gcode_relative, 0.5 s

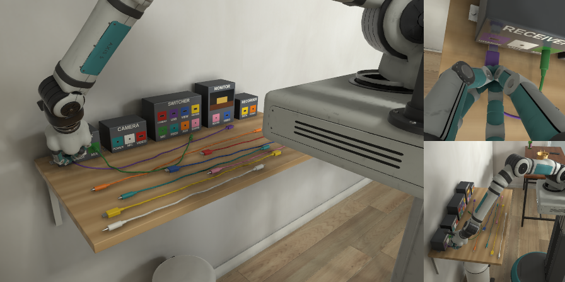R 677 379 971, 59 -15 -79, -57 -78 -28, 0, tips 0 -9 146, 6 -3 149, 8 7 147, -1 4 149, -10 -4 147. Base. Camera -161 588 1336, 71 -59 -38, -63 -77 1

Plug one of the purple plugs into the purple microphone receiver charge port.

G91 G1 X0.5 Y0.5 Z-1.1 A1.3 B-2.0 C-0.5 S44.3
